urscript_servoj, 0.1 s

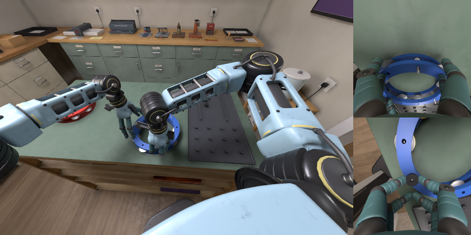R joints 101 37 -103 125 -87 80 -48, 349 -82 55, 0 0 -100, 71 -70 0, 18, tips 18 -16 130, 19 17 131, -19 6 127, -19 -5 126. L joints 95 9 -103 64 -68 78 14, 517 -13 48, -13 -17 -98, 79 -61 0, 112, tips 19 66 131, 19 -66 131, -19 -66 131, -19 65 131. Torso joints 680. Base. Head -26 49. Camera 120 -35 497, 59 -29 -76, -44 -90 0
servoj([1.7595, 0.6474, -1.7925, 2.1838, -1.5125, 1.3999, -0.8449]) # right
rq_move(215) # right
set_thumb([0.018, -0.016, 0.130]) # right
set_index([0.019, 0.017, 0.131]) # right
set_middle([-0.019, 0.006, 0.127]) # right
set_ring([-0.019, -0.005, 0.126]) # right
servoj([1.6523, 0.1541, -1.7943, 1.1134, -1.1946, 1.3594, 0.2440]) # left
rq_move(0) # left
set_thumb([0.019, 0.066, 0.131]) # left
set_index([0.019, -0.066, 0.131]) # left
set_middle([-0.019, -0.066, 0.131]) # left
set_ring([-0.019, 0.065, 0.131]) # left
set_torso([0.680])
set_base([0.000, 0.000, 0.0000])
set_head([-0.4598, 0.8561])

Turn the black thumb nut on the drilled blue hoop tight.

servoj([1.7730, 0.6003, -1.8008, 2.1721, -1.4969, 1.3873, -0.0989]) # right
rq_move(249) # right
set_thumb([0.018, -0.004, 0.126]) # right
set_index([0.019, -0.002, 0.123]) # right
set_middle([-0.019, -0.001, 0.123]) # right
set_ring([-0.019, 0.001, 0.123]) # right
servoj([1.6406, 0.1448, -1.8084, 1.1080, -1.2096, 1.3447, 0.2488]) # left
set_middle([-0.019, -0.051, 0.135]) # left
set_ring([-0.019, 0.057, 0.134]) # left
set_base([0.000, 0.000, -0.0001])
